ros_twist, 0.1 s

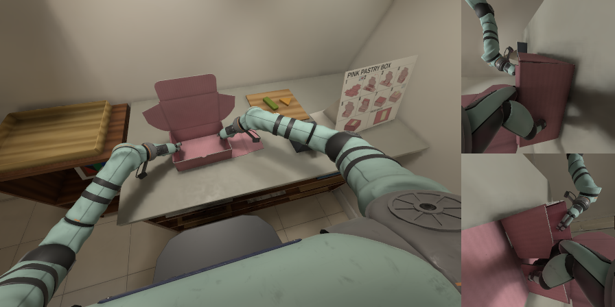R 540 -110 831, 47 5 -88, -10 100 0, 0, tips 12 32 104, 17 41 105, 2 41 104. L 521 117 846, 64 -7 -76, 0 100 -9, 7, tips 9 -33 102, 16 -52 104, 3 -52 104. Base. Head -14 53. Camera 106 -18 1397, 51 -15 -85, -25 -97 2

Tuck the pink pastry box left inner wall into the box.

right_twist: {linear: {x: 0.000, y: 0.000, z: 0.000}, angular: {x: 0.00, y: 0.00, z: 0.00}}
right_gripper: {position: 0.000}
right_thumb: {thumb_x: 0.000, thumb_y: 0.000, thumb_z: 0.000}
right_index: {index_x: 0.000, index_y: 0.000, index_z: 0.000}
right_middle: {middle_x: 0.000, middle_y: 0.000, middle_z: 0.000}
left_twist: {linear: {x: -0.003, y: 0.005, z: -0.034}, angular: {x: 0.00, y: 0.00, z: 0.00}}
left_gripper: {position: 0.000}
left_thumb: {thumb_x: 0.000, thumb_y: 0.000, thumb_z: 0.000}
left_index: {index_x: 0.000, index_y: 0.000, index_z: 0.000}
left_middle: {middle_x: 0.000, middle_y: 0.000, middle_z: 0.000}
cmd_vel: {linear: {x: 0.000, y: 0.000}, angular: {z: 0.00}}
head: {pan: 0.00, tilt: 0.00}
